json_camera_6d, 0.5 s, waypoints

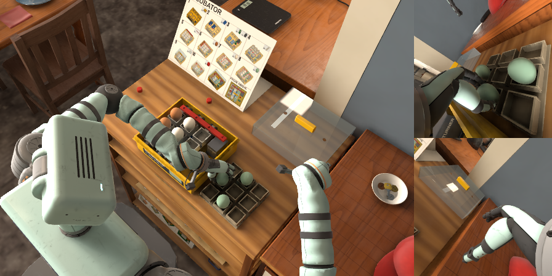R 300 123 1060, 0 55 84, 68 -61 40, 81, tips 12 -9 103, 18 87 105, 3 88 105. L 50 134 1243, 15 52 84, -97 24 2, 36, tips 13 -16 104, 18 -65 105, 3 -64 105. Base. Camera 1999, 0 -55 -84
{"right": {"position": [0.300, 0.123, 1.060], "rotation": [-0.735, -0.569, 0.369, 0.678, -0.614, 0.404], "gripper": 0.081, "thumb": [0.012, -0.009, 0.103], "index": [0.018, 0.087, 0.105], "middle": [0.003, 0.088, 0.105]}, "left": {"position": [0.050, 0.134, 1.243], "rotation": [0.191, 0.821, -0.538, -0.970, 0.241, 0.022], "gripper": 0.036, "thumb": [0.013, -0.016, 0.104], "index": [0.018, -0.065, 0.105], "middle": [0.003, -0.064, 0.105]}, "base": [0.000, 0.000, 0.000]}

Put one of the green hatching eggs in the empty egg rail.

{"right": {"position": [0.300, 0.123, 1.060], "rotation": [-0.735, -0.568, 0.369, 0.678, -0.614, 0.404], "gripper": 0.081, "thumb": [0.012, -0.009, 0.103], "index": [0.018, 0.087, 0.104], "middle": [0.003, 0.088, 0.105]}, "left": {"position": [0.048, 0.097, 1.197], "rotation": [0.167, 0.825, -0.540, -0.975, 0.220, 0.035], "gripper": 0.021, "thumb": [0.013, -0.023, 0.103], "index": [0.018, -0.059, 0.104], "middle": [0.003, -0.061, 0.105]}, "base": [0.000, 0.000, 0.000]}
